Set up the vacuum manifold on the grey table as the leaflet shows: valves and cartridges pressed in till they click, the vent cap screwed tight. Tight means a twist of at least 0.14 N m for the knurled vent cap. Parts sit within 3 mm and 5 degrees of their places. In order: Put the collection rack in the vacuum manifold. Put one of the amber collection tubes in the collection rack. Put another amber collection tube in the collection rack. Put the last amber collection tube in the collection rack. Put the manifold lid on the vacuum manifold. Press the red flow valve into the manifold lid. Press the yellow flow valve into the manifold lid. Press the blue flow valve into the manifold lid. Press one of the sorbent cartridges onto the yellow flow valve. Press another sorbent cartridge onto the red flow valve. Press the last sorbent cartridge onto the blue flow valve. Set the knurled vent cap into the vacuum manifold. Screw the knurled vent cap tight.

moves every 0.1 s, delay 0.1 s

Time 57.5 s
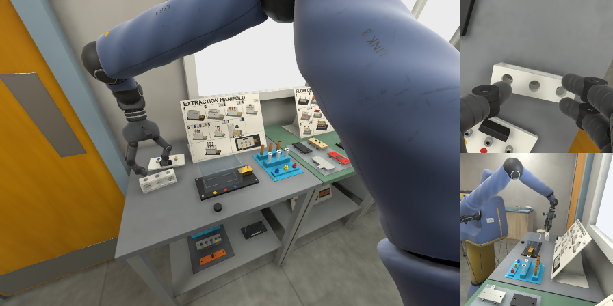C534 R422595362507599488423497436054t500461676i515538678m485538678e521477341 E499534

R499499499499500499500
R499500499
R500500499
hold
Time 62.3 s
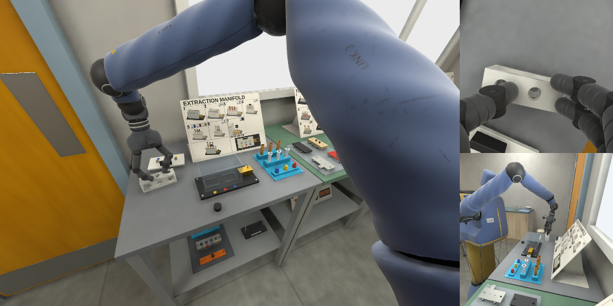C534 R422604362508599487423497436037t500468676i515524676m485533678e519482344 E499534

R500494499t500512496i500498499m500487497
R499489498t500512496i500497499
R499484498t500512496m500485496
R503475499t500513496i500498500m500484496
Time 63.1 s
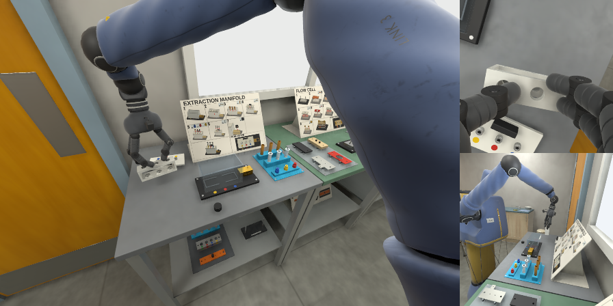C534 R428586363507599486422497438034t500471675i515519675m485535679e524474339 E499534

R541466501500503500500e538479490
R545472501499503500500e541483492
R548476502499503499500e541483489
R549480502500503499500e538478480
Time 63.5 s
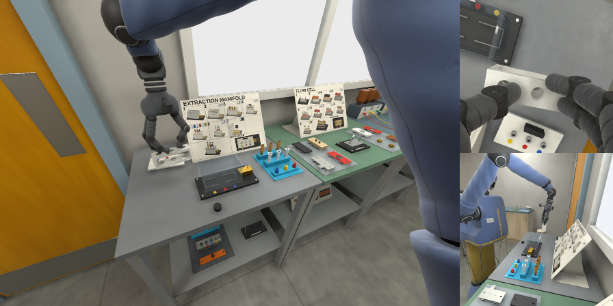C534 R445573363506599486419497441033t500471675i515519674m485536679e541464334 E499534

R551484501500503499500e539479479
R551488500e541488486
R551493502499502499500e543495492
R550501503499503499500e542500495
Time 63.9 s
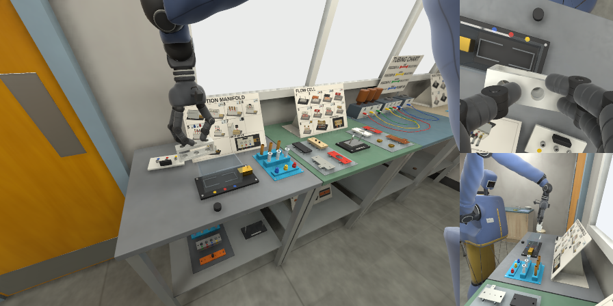C534 R468566364506599486417497444033t500471675i515519674m485536679e560456327 E499534

R547509502500503499500e539504497
R535513500500502499500e530507501
R519515499500502499500e516508505
R505511499
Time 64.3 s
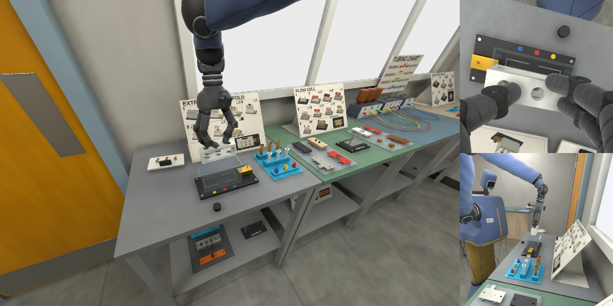C534 R485571365505599485415497447033t500471675i515519674m485536679e576457325 E499534

R500505499
hold
hold
hold
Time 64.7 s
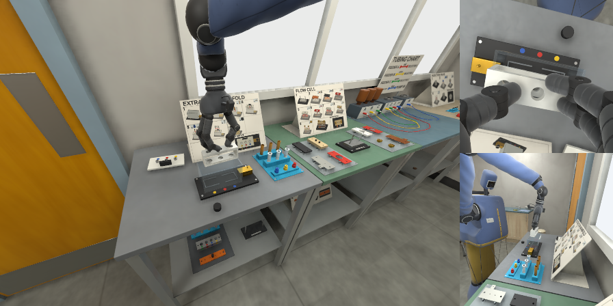C534 R486573365506599485415497448033t500471675i515519674m485536679e578459326 E499534

hold
R497499499
hold
hold
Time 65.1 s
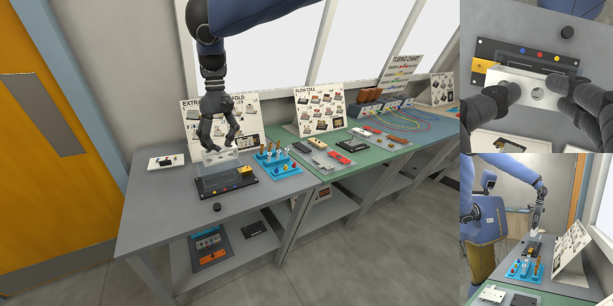C534 R486573365506599485415497448033t500471675i515519674m485536679e578459326 E499534

R499498499
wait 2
R499502499
R498506499500499501500
R498513500500499502500
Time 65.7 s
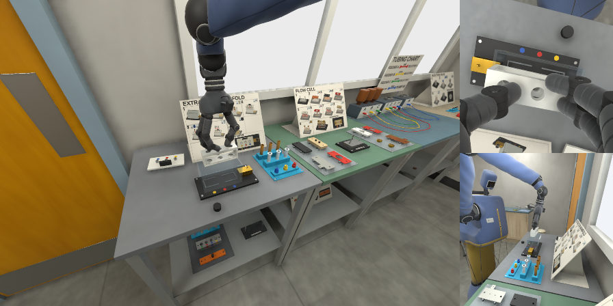C534 R486574365506599485415497448033t500471675i515519674m485536679e578459326 E499534

R498520500500499503500
R499527500
R499530500500500501500e504518515
R499530499e501516514
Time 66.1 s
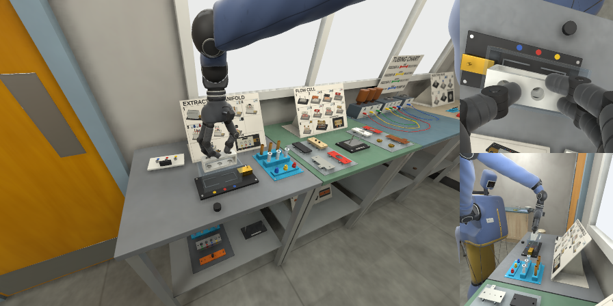C534 R485582366503599485415495447033t500471675i515519674m485536679e580465331 E499534

R498528498e501516514
R499523498e502514512
R500516499
R500507499
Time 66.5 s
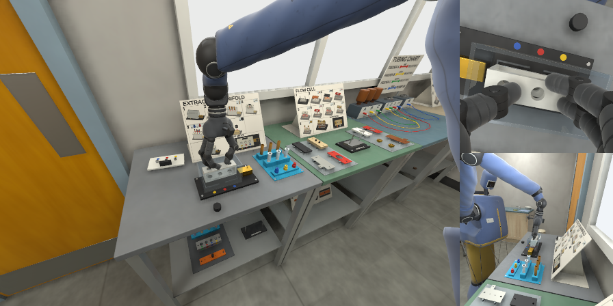C534 R485595366503599485415494447033t500471675i515519674m485536679e580471336 E499534

hold
hold
hold
R499500499
R499502499501500501500
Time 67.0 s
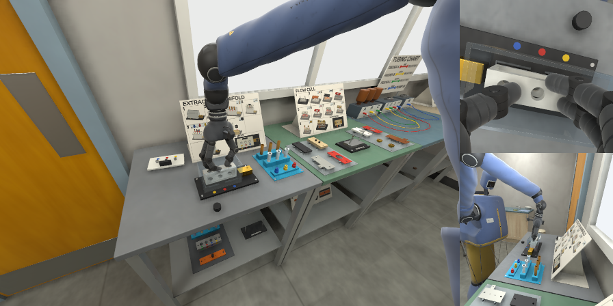C534 R485597366503599485415494447033t500471675i515519674m485536679e581472337 E499534

R499503498
R499504498
R499504499
R499504499
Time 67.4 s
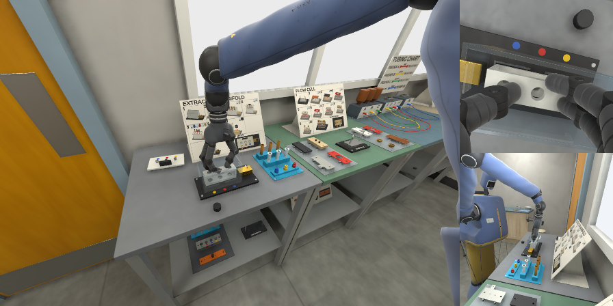C534 R485599365502599486416494447033t500471675i515519674m485536679e581473338 E499534

R499504499
R499503499
R499502499
R499499499
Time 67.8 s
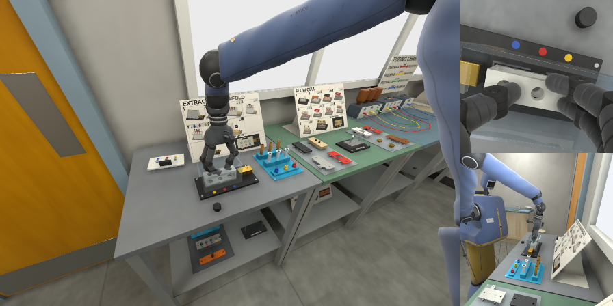C534 R485601366502599486416494447033t500471675i515519674m485536679e582474339 E499534

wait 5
R499499498t500513496m500481495
Rt500507498i500505502m500486496
R498499498t500497501i500513503m500495498
Rt500491502i500517504m500500499
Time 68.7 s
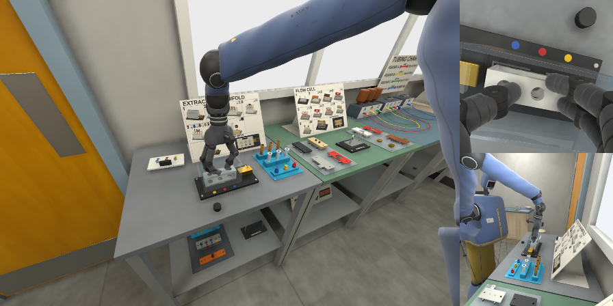C534 R485601365501599486416494447033t500471675i515519674m485536679e582474339 E499534

R498499498t500490501m500501499
Rt500491501m500503500
Rt500492501i500503500m500502500
R498499498
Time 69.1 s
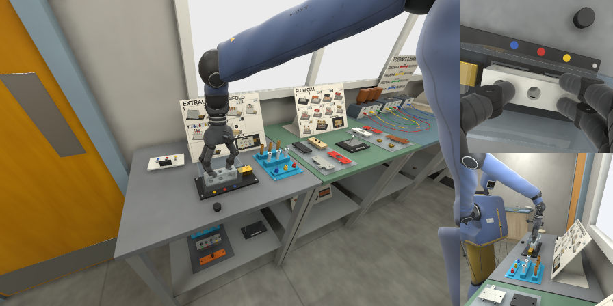C534 R485600365502599486415494447050t500463676i515535678m485536678e581474339 E499534

hold
hold
R498496498t500501500
R499492498i500501500
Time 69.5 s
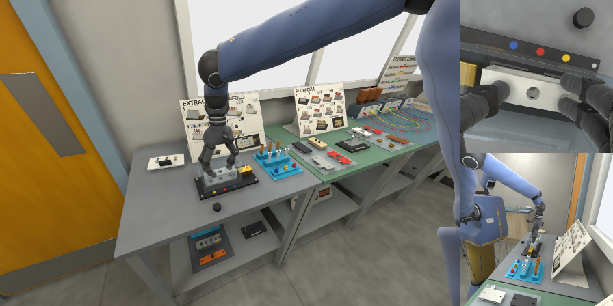C534 R485600365502599486415494447055t500458677i515536678m485536678e581474339 E499534

R499482499t500503500
R499473499
R499472499
R499477499e500489491
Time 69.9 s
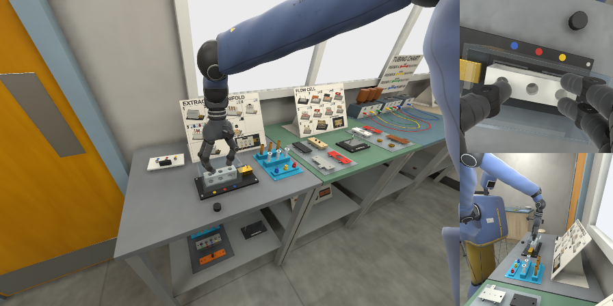C534 R485594365502599486415494447053t500460677i515536678m485536678e582471336 E499534

R499488499t500501500e499494495
Re499499499
R499500499
hold
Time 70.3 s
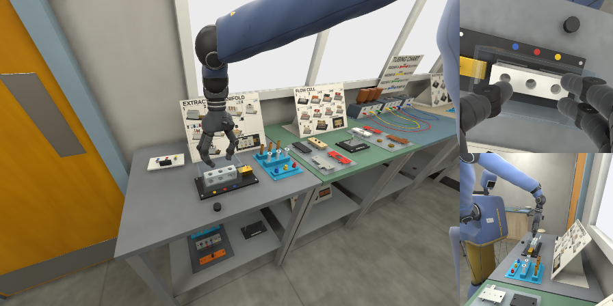C534 R485588365502599486415494447052t500462677i515537678m485536678e582468334 E499534

R499498499t500505500i500496500m500496500
R502493501500497500500t500513500i500488500m500488500
R506488506501493501500t500513500m500488500
R517486516501486501500t500512500i500488500m500488500
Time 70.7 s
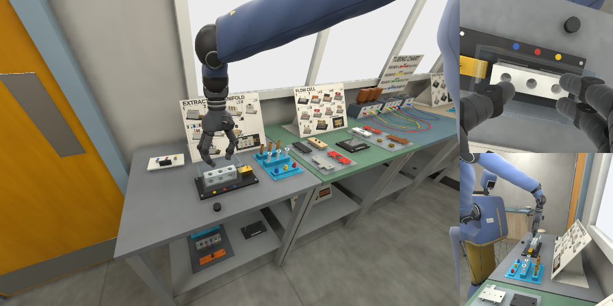C534 R485587365502599486416494445044t500466677i515533678m485533678e582467333 E499534

R527487525502480501500t500506500i500495500m500495500
R533490530503477502500t500504500i500495500m500495500e510489486
R535494532503476502500t500503499i500498500m500498500e510490487
R536496534503476502500t500506498i500496499m500495499e509493490
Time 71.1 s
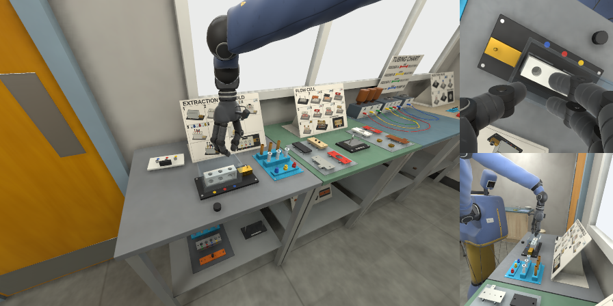C534 R496582375503599489434493425022t500478677i515523678m485522678e586463328 E499534

R535499534503476502500t500500499i500499500m500499500e510498494
R536500534503475502500t500499500i500499500e518509502
R536502533504475501500t500497501e521514506
R536505533504476501500e523520509
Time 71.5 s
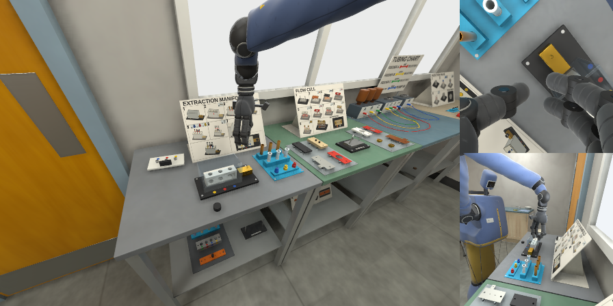C534 R512582390502600493465494406017t500480676i515520678m485520678e592462325 E499534

R536507533504476501500e521517507
R534511530503477502500e521520508
R529512527503478502500e520522510
R520514519503483501500e514518509
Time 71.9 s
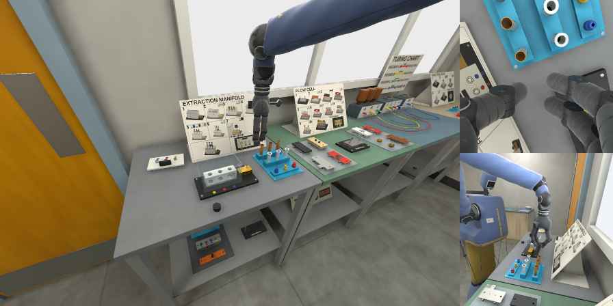C534 R527585405501600497501497400019t500479676i515520678m485520678e601469327 E499534

R510512510502490500500e507511506
R503506502502495499500
hold
hold
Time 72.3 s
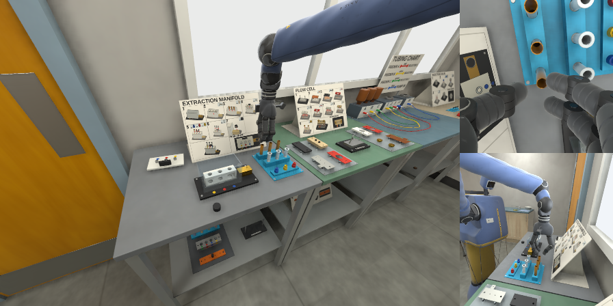C534 R533591410500600500518500402019t500479676i515520678m485520678e605474329 E499534

R499499499500501500500
hold
R499504498
R499509496
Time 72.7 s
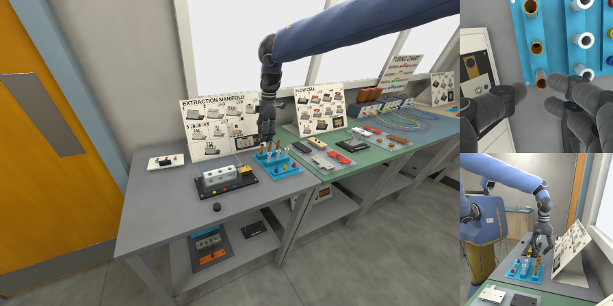C534 R533591410500600500518500402019t500479676i515520678m485520678e605474329 E499534

R499513496e509517509
R499514497e513524512
R499514498
R499511498
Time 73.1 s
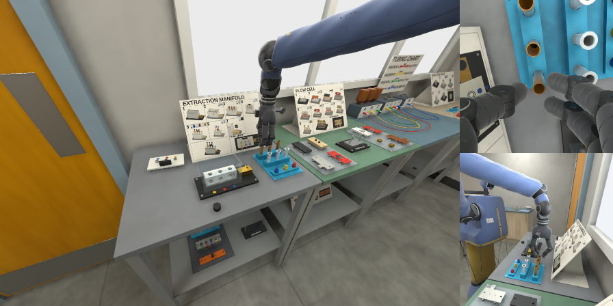C534 R533596410500600500518500402019t500479676i515520678m485520678e608480332 E499534

R498504499
hold
hold
hold
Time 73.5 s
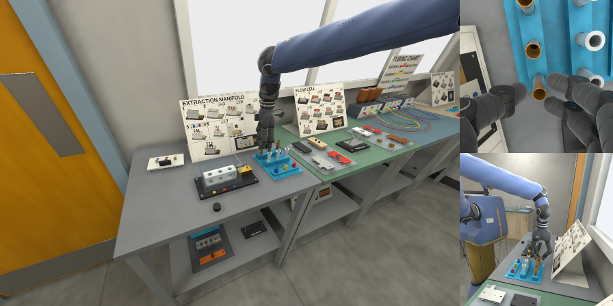C534 R533599409500600500518500402019t500479676i515520678m485520678e609482334 E499534

Rt500505500i500495500m500495500
hold
R499499498t500505500m500495500
Rt500501500i500499500m500499500
Rt500504499i500497499m500497499
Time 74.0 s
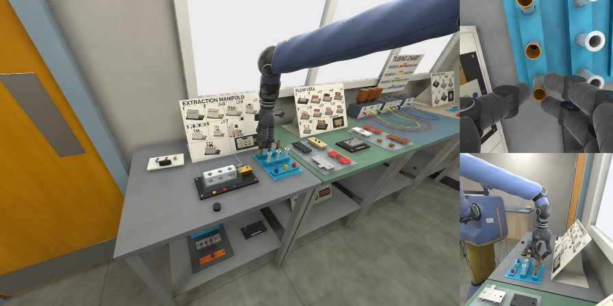C534 R533599409500600500518500402010t500483676i515516678m485516678e609482334 E499534

Rt500502500i500497500m500498500
Rt500502499i500499499m500498499
Rt500504498i500497499m500496499
Rt500505498i500496499
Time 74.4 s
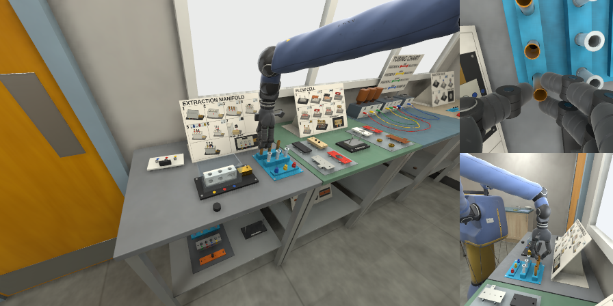C534 R533599409500600500518500402006t500485676i515514678m485514678e609482333 E499534

Rt500504499i500497499
R499494499
R499486499m500497499
R498476499
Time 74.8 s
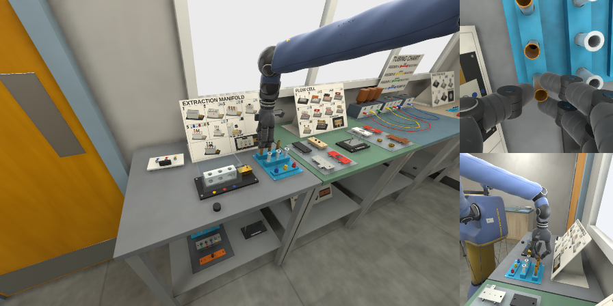C534 R533599409500600500518500402003t500487676i515512677m485513677e609482333 E499534

R497467498
R490462492
R479461483i500498500e490481490
R468465475e486481491
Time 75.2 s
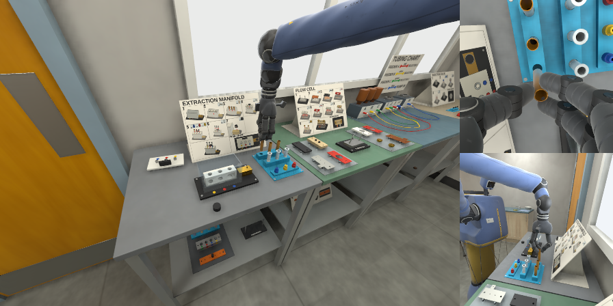C534 R532586408500600500518500402002t500487676i515512677m485512677e608476330 E499534

R462470470e484483494
R460476468t500504499m500496499e484487496
R459479468t500503499e484489498
R457482467e483490499
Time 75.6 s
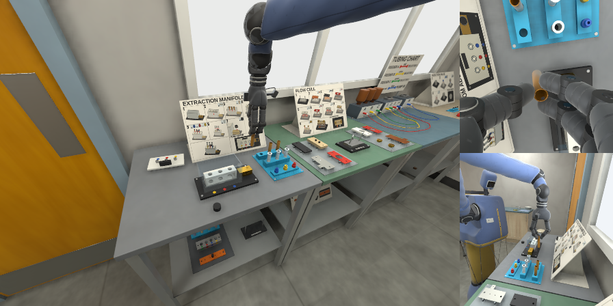C534 R517574397500600501518501402002t500487676i515512677m485512677e602468326 E499534

R457485466t500502499m500497499e481489498
R456488465t500501500i500499500m500498500e475481492
R456490465e474481492
R455493465t500501500m500499500e476489498
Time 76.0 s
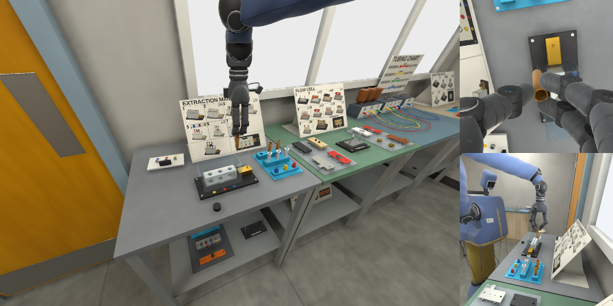C534 R499568382501600501518500402003t500487676i515512678m485512678e592461323 E499534

R456498465t500501500i500500499e478497505
R459505468e480502509
R464514472t500500499i500501500e481507513
R475524480e487512516
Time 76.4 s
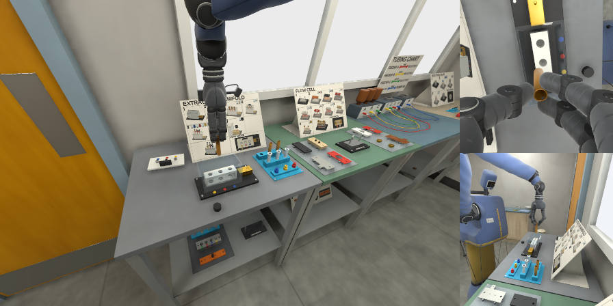C534 R481567368501600501518501402003t500486677i515513677m485512678e581457324 E499534

R487529490t500500499e495516518
R497528497t500501500i500499500e501516516
R499523499t500503500i500498500m500498499
R499514499
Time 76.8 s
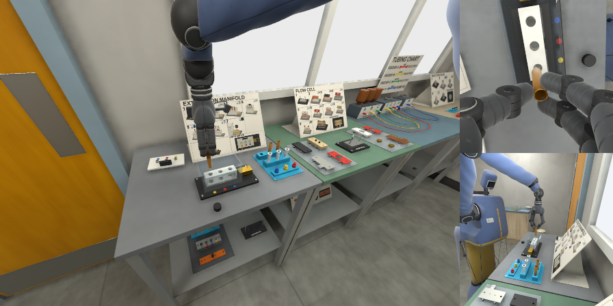C534 R475579363500600500518500402004t500486676i515513678m485512678e577462330 E499534

R499506498
Ri500498499m500497499
hold
Rt500501499m500498499
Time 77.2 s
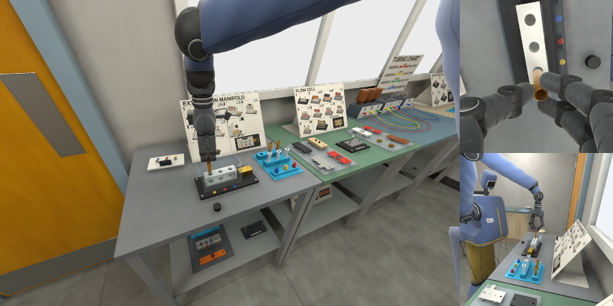C534 R475583363500600500518500402003t500487676i515513678m485512678e577464332 E499534

R499500500t500501500i500499500
R499502500
R499504499t500501500i500500501m500499500
R499505499
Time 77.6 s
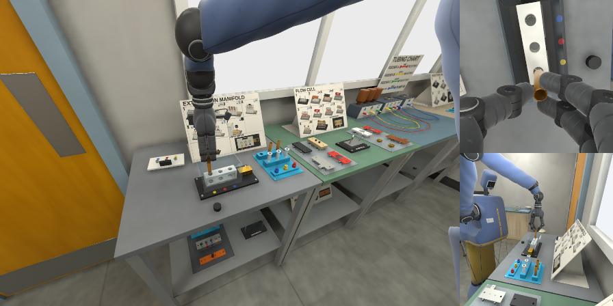C534 R475583363500600500518500402003t500486677i515512678m485512678e577465332 E499534

R499505499
R499504499i500500499
R499503499
hold
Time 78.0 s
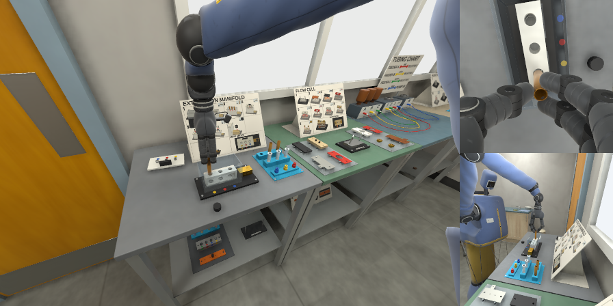C534 R475586363500600500518500402004t500486677i515513678m485512678e577466333 E499534

hold
hold
R499504499
R499511499
